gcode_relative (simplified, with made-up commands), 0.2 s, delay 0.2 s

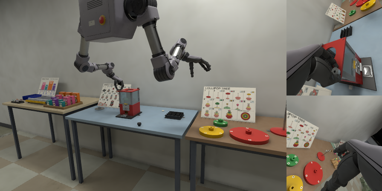R 480 -354 434, 5 -39 -92, 70 -64 31, 96, tips 15 -12 123, 26 105 124, 5 106 125, -16 106 122, -40 102 103. L 461 427 271, 6 5 -100, -72 70 -1, 16, tips 15 -30 125, 22 -61 125, 5 -60 125, -12 -43 56, -28 -40 51. Base. Camera -694 -764 524, 77 60 -20, 61 -79 -4

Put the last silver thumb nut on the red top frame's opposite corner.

T2 G91 G1 X0.2 Y1.0 Z-0.8 A0.0 B-0.2 C-24.6 S1.2
